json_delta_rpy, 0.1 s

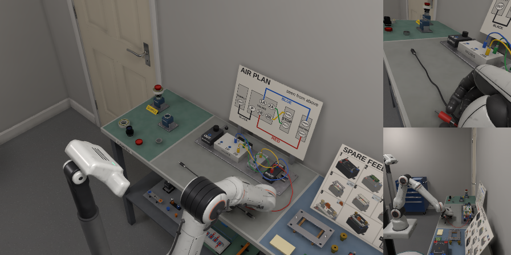R 523 169 -4, -24 36 -90, 77 64 5, 7, tips 25 46 155, 25 88 156, 9 62 105, -14 57 94, -30 55 85. Base. Camera -298 -419 1307, 55 51 -66, 67 -74 -1

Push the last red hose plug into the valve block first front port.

{"arm": {"grip": 0.02}}
